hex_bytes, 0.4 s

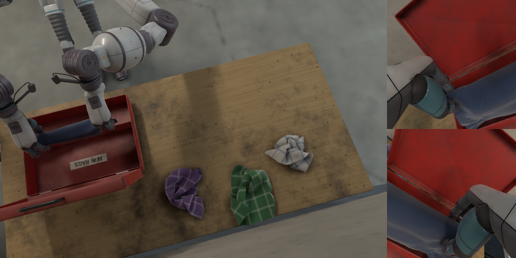R -592 1008 267, -1 100 0, 26 0 -97, 37, tips 20 23 153, 30 81 155, 6 81 155. L -354 995 337, 0 100 -1, -35 1 94, 0, tips 23 -45 154, 31 -65 155, 8 -63 155. Base. Camera 2020, -3 96 29, 100 4 0

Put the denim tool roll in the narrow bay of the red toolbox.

7A48AF83E800800800CFA80080080080080080080080080087474A846800800800FFF800800800800800800800800800800800800
